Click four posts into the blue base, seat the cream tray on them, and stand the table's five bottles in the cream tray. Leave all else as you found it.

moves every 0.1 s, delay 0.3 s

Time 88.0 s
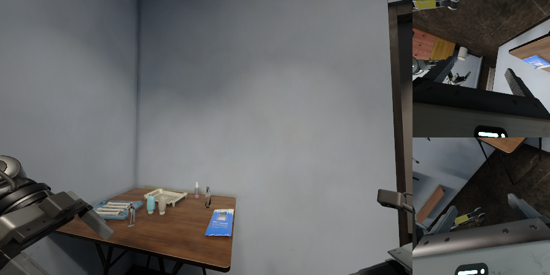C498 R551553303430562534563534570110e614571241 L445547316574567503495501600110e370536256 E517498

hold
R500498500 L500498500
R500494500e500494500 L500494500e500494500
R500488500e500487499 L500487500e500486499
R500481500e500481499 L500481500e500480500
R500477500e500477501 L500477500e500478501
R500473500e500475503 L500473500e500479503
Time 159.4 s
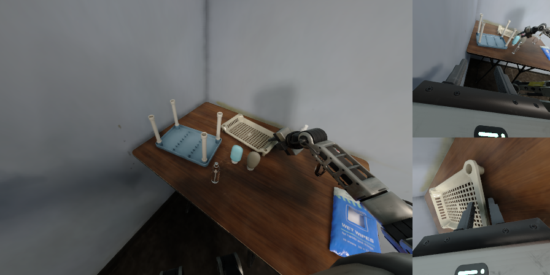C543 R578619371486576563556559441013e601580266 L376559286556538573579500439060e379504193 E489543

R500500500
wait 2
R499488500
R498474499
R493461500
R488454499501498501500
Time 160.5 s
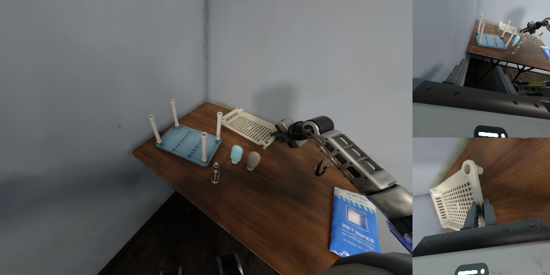C543 R575602371486576563557559442013e604575270 L376559286556538573579500439060e379504193 E489543

R481455498500498501500
R479462498501497501500
R473472498501496501500
R465482496500495501500
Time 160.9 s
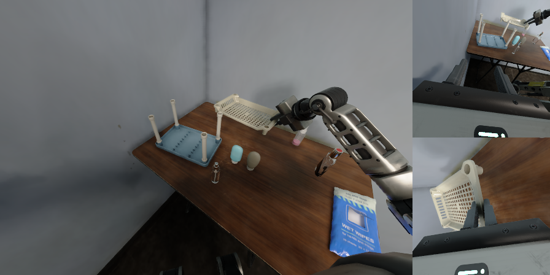C543 R567579370484577562559558444013e604569279 L376559286556538573579500439060e379504193 E489543

R456490495500494500500
R450496495501494500500
R446499495501493501500
R445499493500492501500
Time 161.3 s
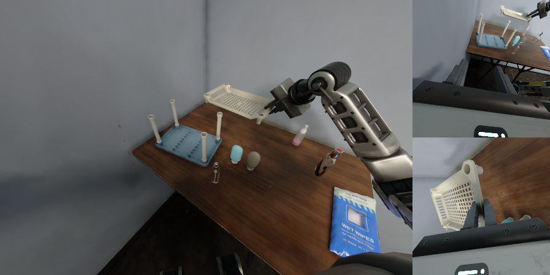C543 R553569369480576561562558447013e599567288 L376559286556538573579500439060e379504193 E489543

R444499493500492501500
R444500493500493501500
R446501494501493501500
R451502494501493501500
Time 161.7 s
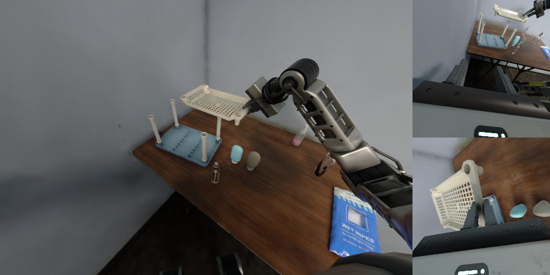C543 R530568366473576559567558454013e586570297 L376559286556538573579500439060e379504193 E489543

R465506495500495501500
R480508497
R491506499500499500500
hold
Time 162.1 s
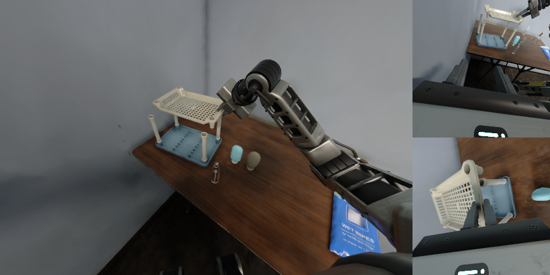C543 R507569364467576556571559462013e574571303 L376559286556538573579500439060e379504193 E489543

hold
hold
R500502500501499502500
R500505500
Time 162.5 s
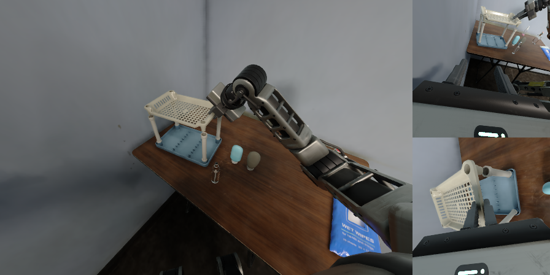C543 R504571363467576555572559462013e572572303 L376559286556538573579500439060e379504193 E489543

R501507500501499502500
R501507500
R500508499501500501500
R499507500
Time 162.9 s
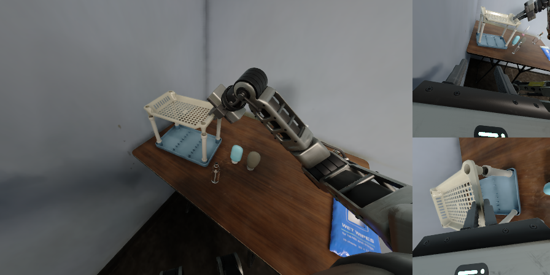C543 R504573363464575556571560464013e574573301 L376559286556538573579500439060e379504193 E489543

R500507500
R500509500
R500511500
R500512501
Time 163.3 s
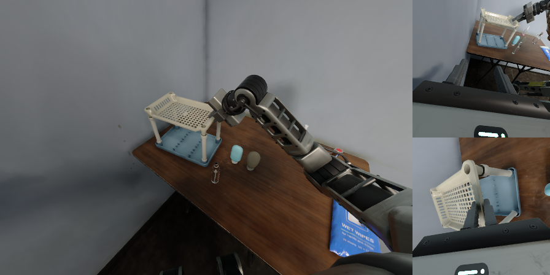C543 R504575363463574556570562465013e575575300 L376559286556538573579500439060e379504193 E489543

hold
hold
R500506500
hold
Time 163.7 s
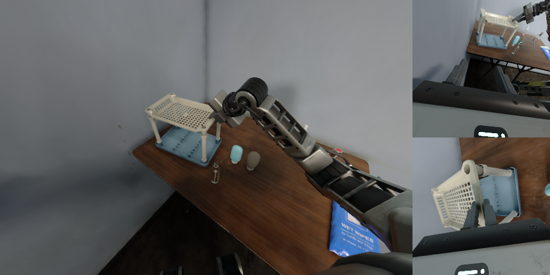C543 R504577364463573557570562465013e575575299 L376559286556538573579500439060e379504193 E489543

R500505500500499498525
hold
hold
hold
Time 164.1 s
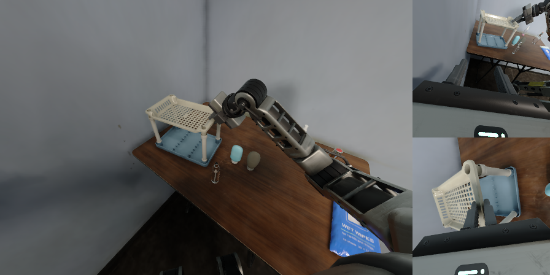C543 R504577363463574556570562464019e575575299 L376559286556538573579500439060e379504193 E489543

hold
hold
R503491495
R507482489
R509476485
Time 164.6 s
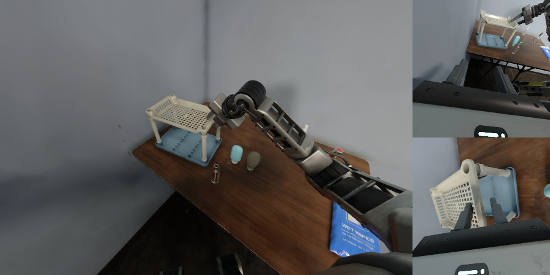C543 R504578363464574556571561465038e575576299 L376559286556538573579500439060e379504193 E489543

R508474485501498498496
R501476492501495495500
R493482500502492493491
R485489507502489491500
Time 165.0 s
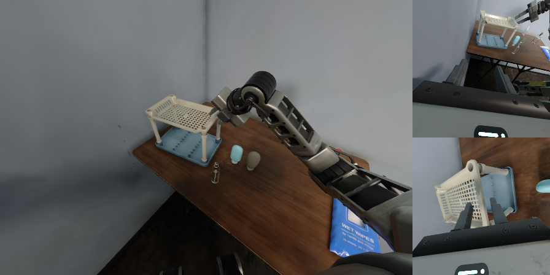C543 R507569358464574556572561466034e577572300 L375559286556538573579500439060e379504193 E489543

R481493511503487489491
R480495513503486488500
R479497513503487488493
R479499513504487488500
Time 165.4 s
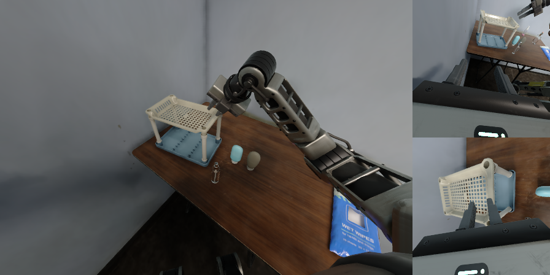C543 R502563360466577553584551480016e572566307 L376559286556538573579500439060e379504193 E489543

R480500513504487488492
R480501514504487489500
R480502514503486489500
R480504513503486488500
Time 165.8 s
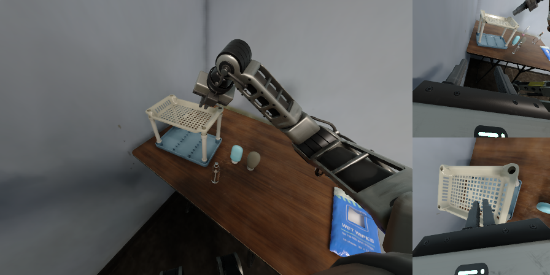C543 R493562366470581550594534500000e564558313 L376559286556538573579500439060e379504193 E489543

R480505513504487488500
R480506513504487489500
R481506513503487489500
R483506512503489491500
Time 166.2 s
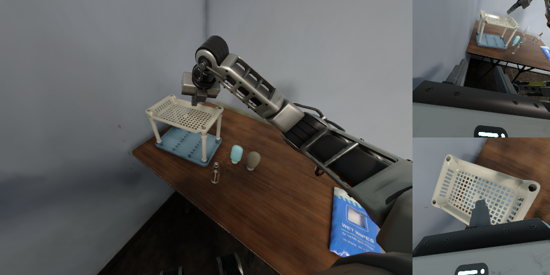C543 R484564372475584549596517521000e555552317 L376559286556538573579500439060e379504193 E489543

R486506509503491493500
R493504505502495496500
hold
R500500500500500500500
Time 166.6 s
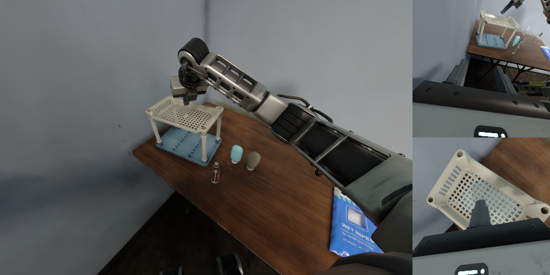C543 R477567377479585548592502538000e547547318 L376559286556538573579500439060e379504193 E489543

hold
R500501500
R500510500
R499520500
R499525501
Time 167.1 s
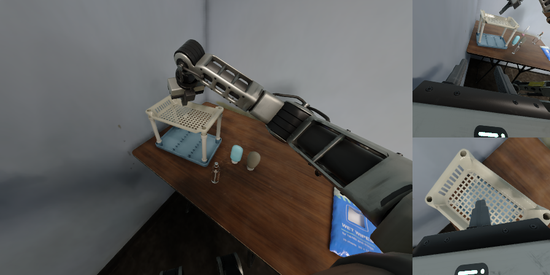C543 R476567377479585548592500539000e546547318 L376559286556538573579500439060e379504193 E489543

R499525500
R500520500
R500514500
R500509500
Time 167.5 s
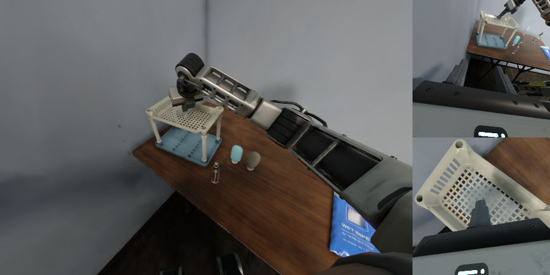C543 R476577378479585548592500539000e547552317 L376559286556538573579500439060e379504193 E489543

R500511500e499508497
hold
R500510500
R500506500
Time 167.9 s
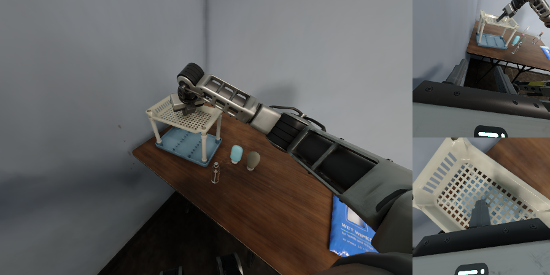C543 R476579378478584549592501539000e547554317 L375559286556538573579500439060e379504193 E489543

R500501500
R500496500
R500492500
R500492500
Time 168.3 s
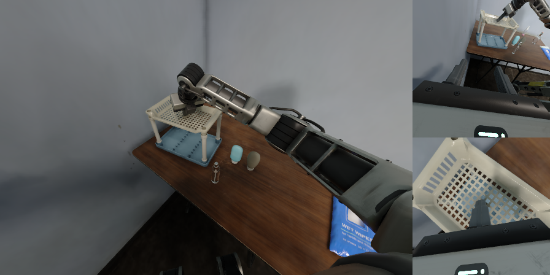C543 R476579378479585549592500539000e547554316 L376559286556538573579500439060e379504193 E489543

hold
hold
hold
R500489500
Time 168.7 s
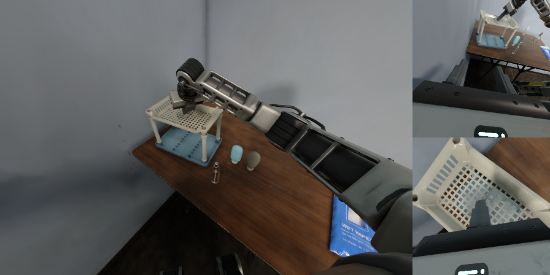C543 R476577378479585548592500539000e547552317 L376559286556538573579500439060e379504193 E489543

R500478499
R504471497500499500500
R511472495499497500515
R523480489498494499500
R533490482498490498533
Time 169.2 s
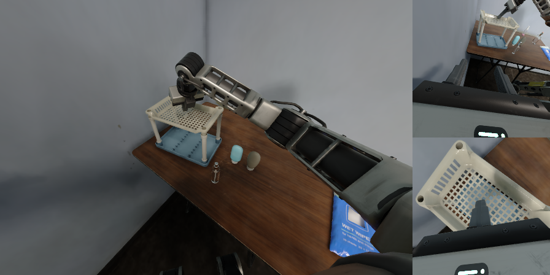C543 R476569377479585548592500540000e547549318 L376559286556538573579500439060e379504193 E489543

R541498478497488498500
R545503477497486497516
R547505476497486497500
R546507475496486497507
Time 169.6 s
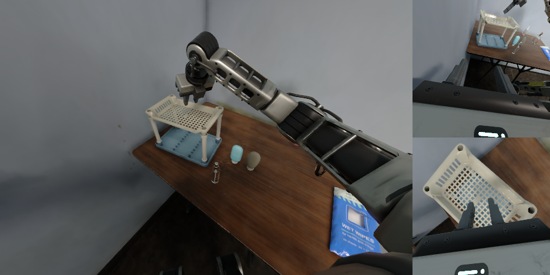C543 R487563371475586544587500550033e561549317 L376559286557538573579500439060e379504193 E489543

R543513477496487497500
R540521479497488498500e539513477
R535531482497490498500
R530539484497491498500
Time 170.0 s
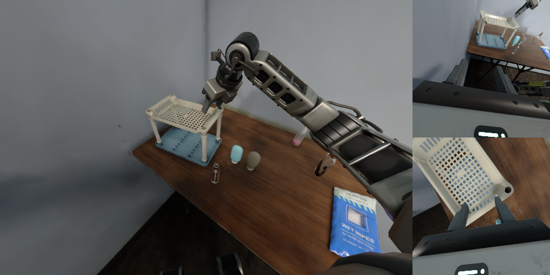C543 R507565361471589534575499566056e580552310 L376559286557538573579500439060e379504193 E489543

R526543486498492499500
R525543487498493499500
R522537488498494499500
R517529491499495499500
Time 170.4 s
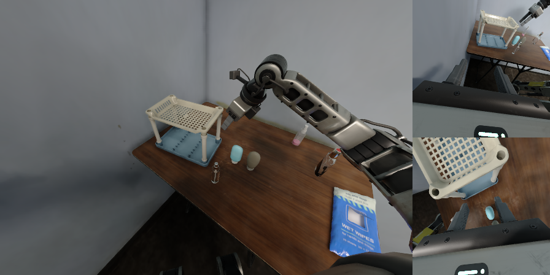C543 R521580353469591526564500577056e595558299 L376559286557538573579500439060e379504193 E489543

R509516495500497499500
R503506498
hold
hold
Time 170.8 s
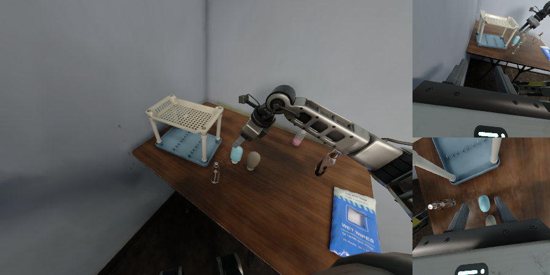C543 R530594348468592522557501582056e602560291 L376559286557538573579500439060e379504193 E489543

R499509502499502500497
R499520504500503500496
R498527503500503500500
R498526503500502500497
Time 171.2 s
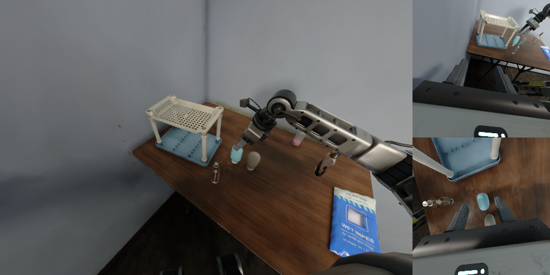C543 R530595348468592522557500582056e601560291 L376559286556538573579500439060e379504193 E489543

R498521502
R498514501500500500497
R499507500
R500502500501500500497
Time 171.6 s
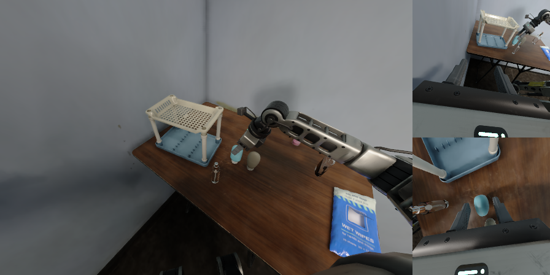C543 R529606349469592522560501580049e600564289 L376559286556538573579500439060e379504193 E489543

hold
R500500500500500500497
hold
R500499500500500500497
